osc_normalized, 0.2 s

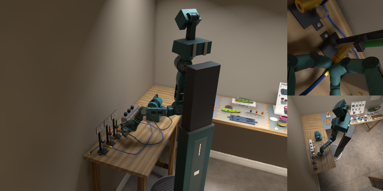R 270 383 903, 60 42 -68, 78 -51 37, 5, tips 0 -16 137, -1 -1 127, -13 8 137. Base. Camera -1116 1014 1930, 78 -46 -43, -50 -86 1

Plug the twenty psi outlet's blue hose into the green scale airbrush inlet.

[0.003, 0.002, 0.000, 0.000, 0.000, 0.000, 0.51, 0.000, -0.029, 0.010, 0.068, 0.040, 0.016, -0.035, 0.021, 0.007, 0.000, 0.000, 0.000]
